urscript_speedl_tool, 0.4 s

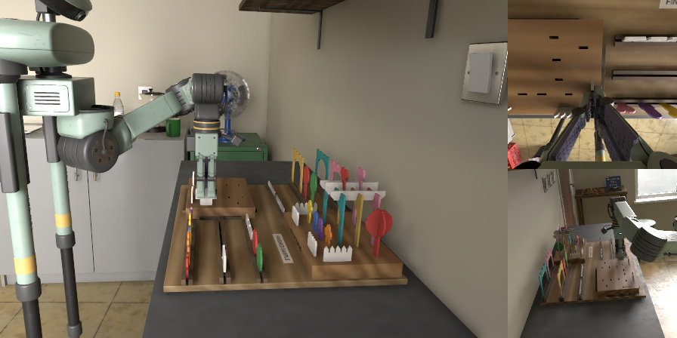R -106 306 966, 0 100 0, 12 0 -99, 4. Base. Camera 386, 1 25 97, 100 -3 0

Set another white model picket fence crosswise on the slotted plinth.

speedl(in_tool([0.001, -0.001, 0.017, 0.00, 0.00, 0.00]), a=5)
rq_move(255)
set_base([0.000, 0.000, 0.000])
